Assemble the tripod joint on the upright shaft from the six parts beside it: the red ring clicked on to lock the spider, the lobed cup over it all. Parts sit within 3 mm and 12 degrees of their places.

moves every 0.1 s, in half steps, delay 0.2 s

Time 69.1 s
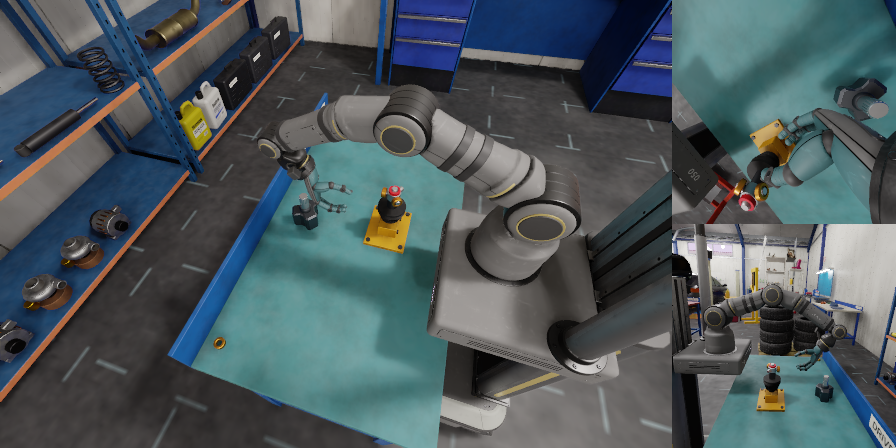C553 R500646375595526482472596494046t512510604i518568605m503569605e527576357

R407490421491474541500
R410494420494474541500
R413500420494474541500
R416506419493474543500
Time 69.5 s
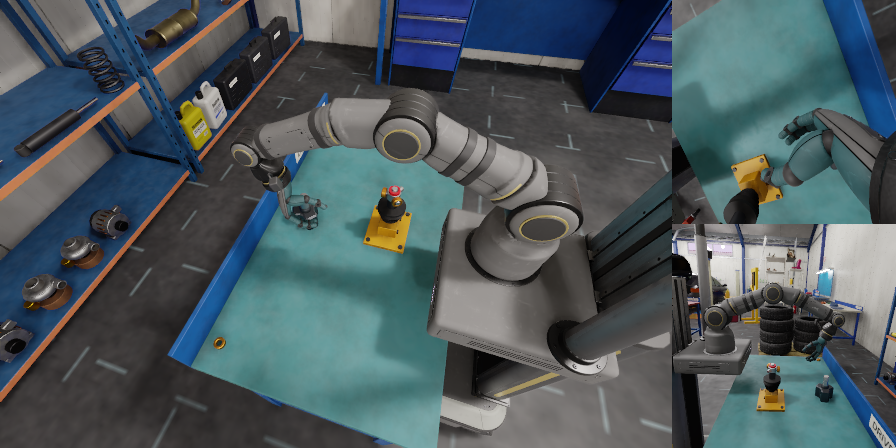C553 R484645363588548495452586484046t512510604i518568605m503569605e526575351

R418512418491474541500
R423516419491474541500
R427524419493474543500
R430528418493474543500
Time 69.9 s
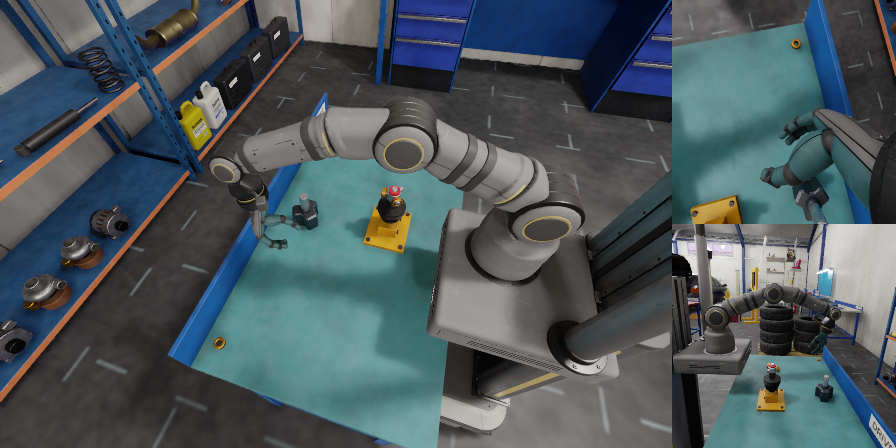C553 R468646349574567506436572472046t512510604i518568605m503569605e524575345

R433536418493474543500
R435540419491474541500
R438548421494474541500
R440550422493474543500
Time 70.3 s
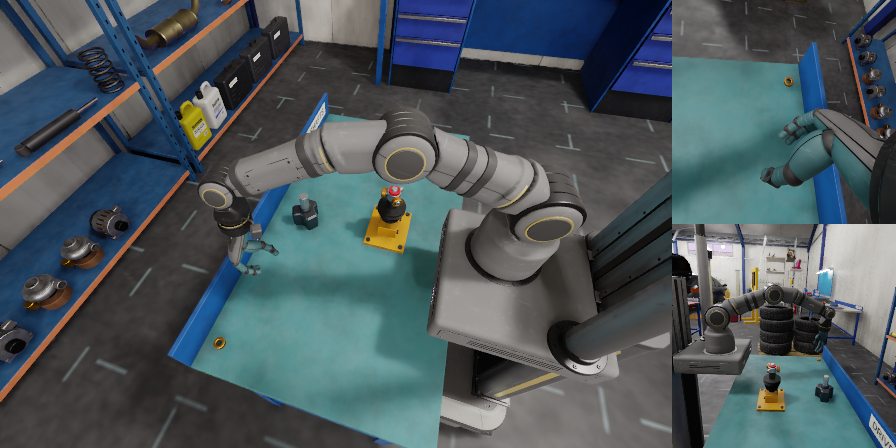C553 R455651335554583512427554459046t512510604i518568605m503569605e523576341

R442556421493472543500
R443558424493472543500
R445560429493474543500
R446560435494474541500
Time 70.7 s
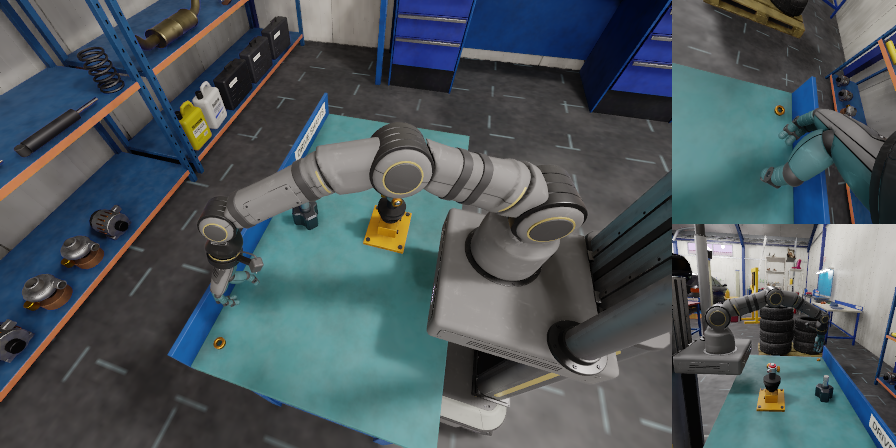C553 R444660322530594516424534445046t512510604i518568605m503569605e521580337

R448556443492476540500
R451554450494478536500
R458546461495482532500
R468538471496486526500
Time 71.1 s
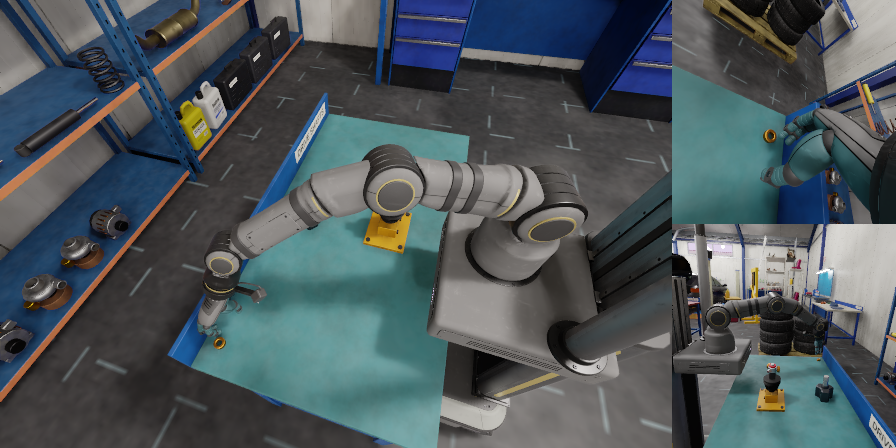C553 R434670310505599515428514432046t512510604i518568605m503569605e519588335

R479524485497490517500
hold
hold
hold
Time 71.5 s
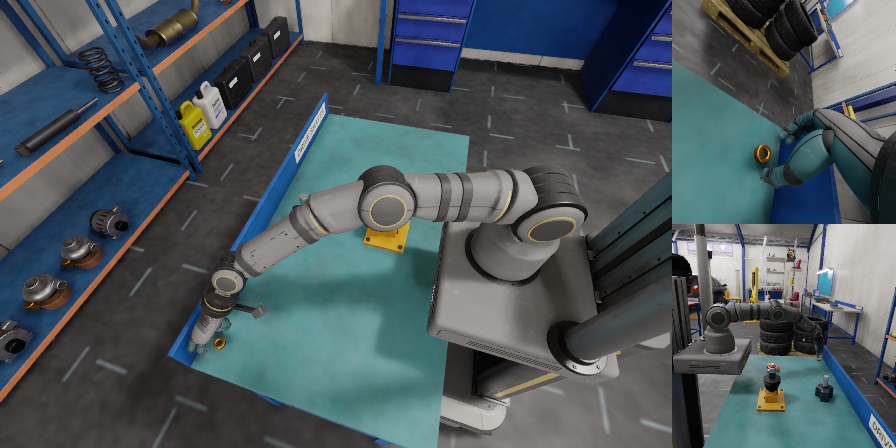C553 R427677304488599512433501426046t512510604i518568605m503569605e518597335

hold
hold
R502514501t500503500i500497500m500498500
R502528501t500509500i500492500m500492500
R502540501t500512500i500488500m500488500
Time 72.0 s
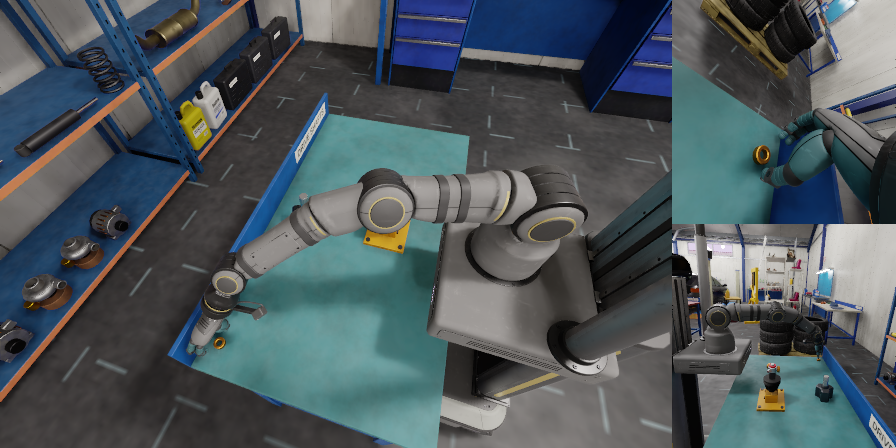C553 R426677303487598512434500425046t512510604i518568605m503569605e518598335

R502538501t500508500i500495500m500492500
R500526500t501504499i500497499m500499500
R500514500t501500500i500497500m500499500
Ri500499500m501500500
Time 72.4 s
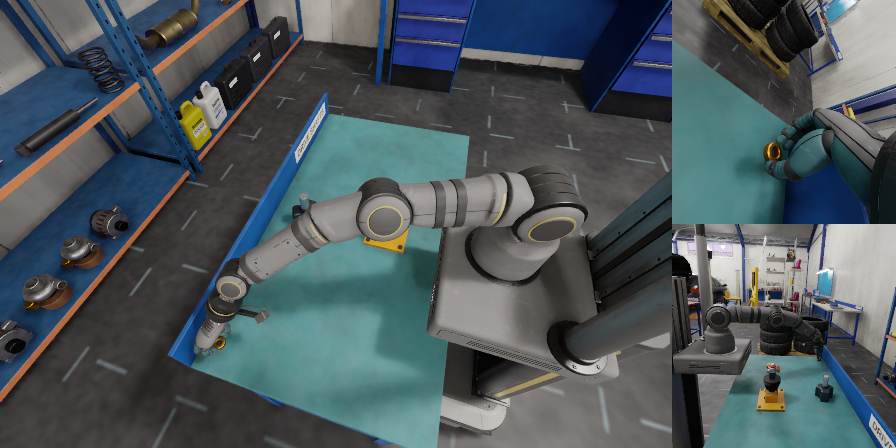C553 R427683303487598512434500425026t512520605i518559606m503559605e517603334

Rt500505499i500496499m500497499
Rt501511497i500493498m500496499
Rt501513497i500491498m500495499
hold
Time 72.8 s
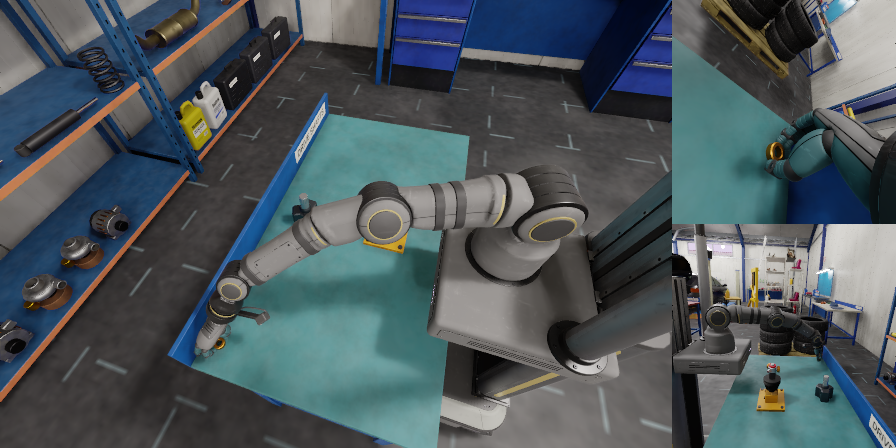C553 R426684303487598512434500425024t513521604i518557605m503558605e517604334

Ri499491498
Ri499490497m500497499
Rt501511497i499490498
R502492501i500490498
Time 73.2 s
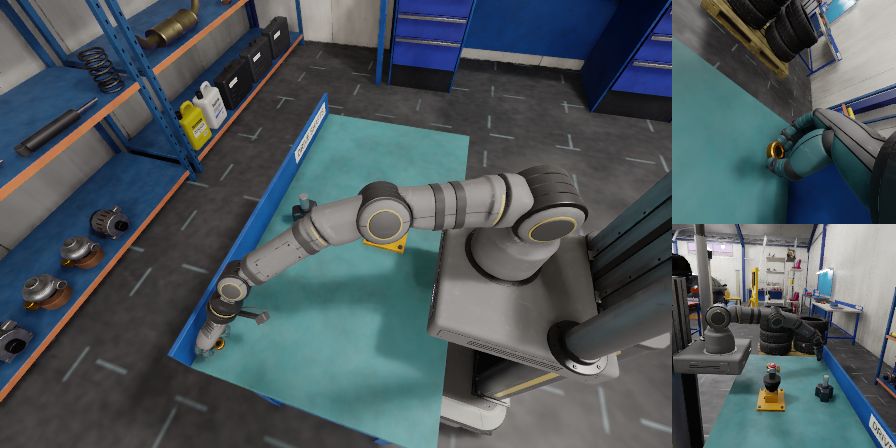C553 R426684303487598511434500425021t513523604i518557605m503556605e517604334

R502476501
R507460504497504498500
R513450510490510497500t501507499i500493499m500498500
R524448519483518494500i499493498
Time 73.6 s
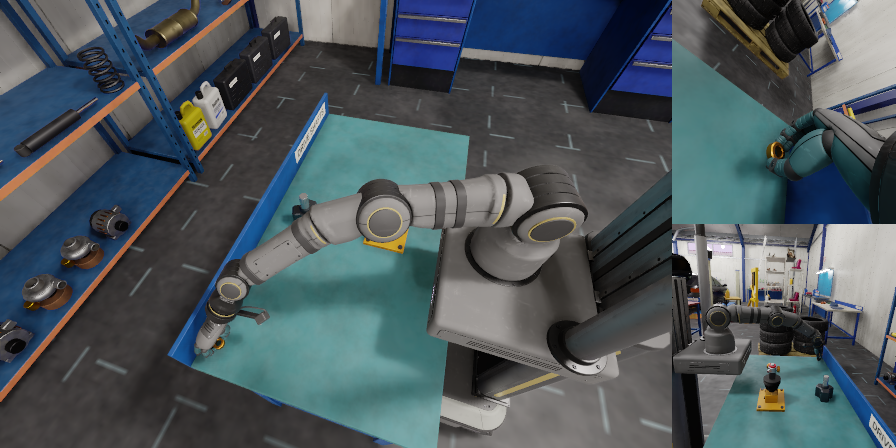C553 R427682303487598512434500425021t513523604i518557605m503556604e517603334

R531448526475524492500
R539448533471528490500t501508498
R544450540467532489500
R548450548467532489500
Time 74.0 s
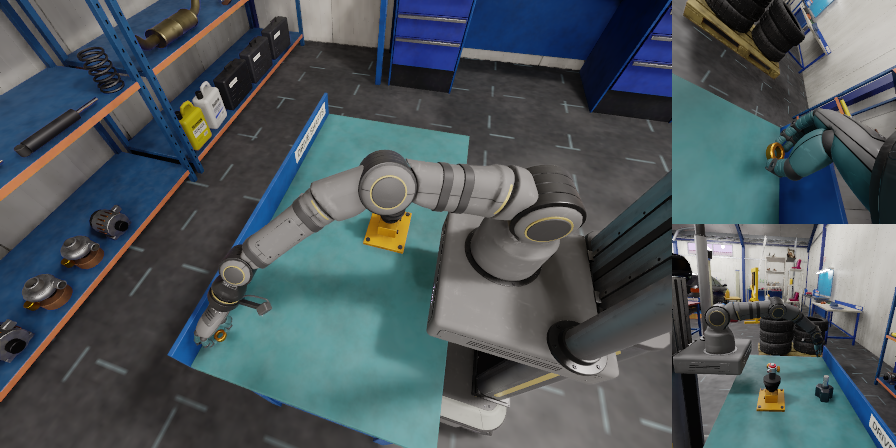C553 R430674306491600502426495433021t513522604i517556605m503555605e518592340

R550452556465534488500
R554452561466534487500
R559452566466534487500t501510497
R563452573466534487500t501511497i500492498m500498499
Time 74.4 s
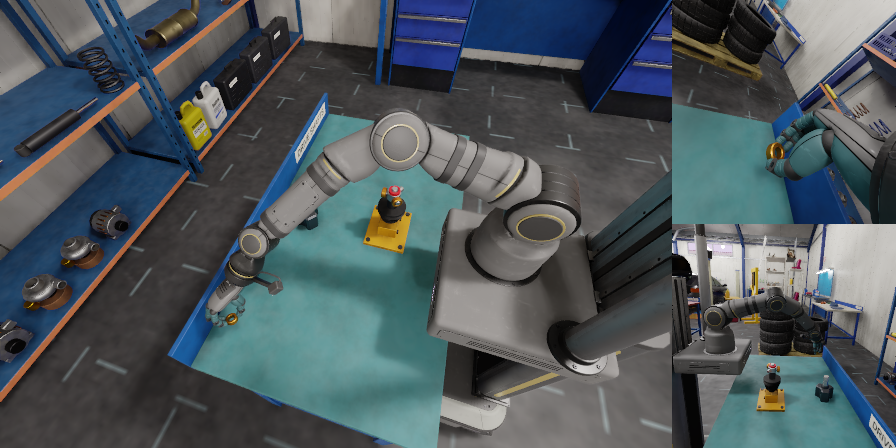C553 R439666313496599484414488450021t513522604i517556605m503555605e524581353

R567454578466534487500t502512497i500491498m500497499
R572454583466532487500
R575456585465532488500
R577456589465532488500t501512497
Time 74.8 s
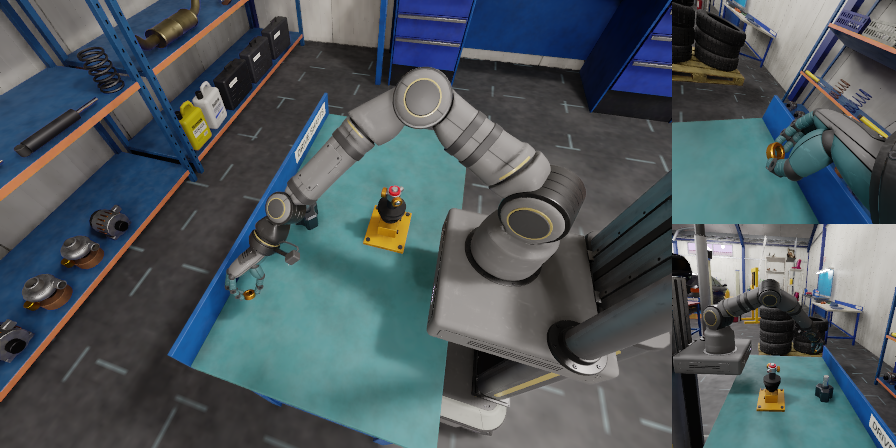C553 R449658324498594466405487471021t513523604i518556605m503555605e534574367

R580458592465534488500e602474564
R583458594466534487500e607472551
R587460596466534487500e612472539
R591462597466534487500
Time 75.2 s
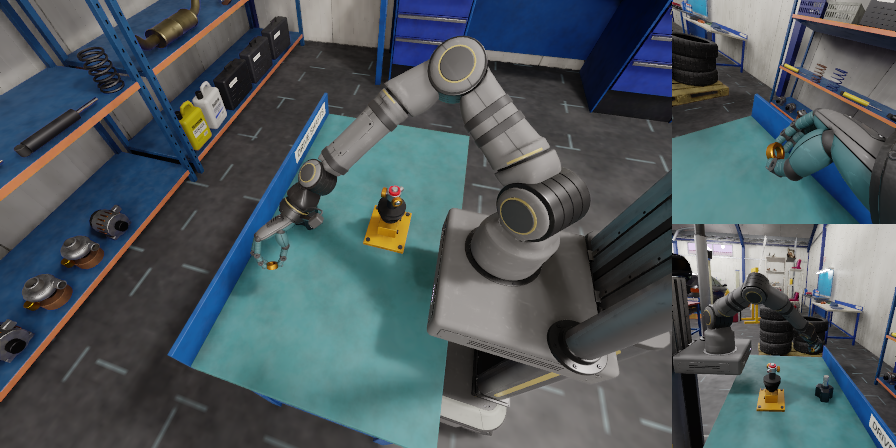C553 R462650339495585448401490493020t513523604i518556605m503555605e550570381

R595462599465534488500
R599466599465534488500
R601468600465532488500
R603472600466532487500
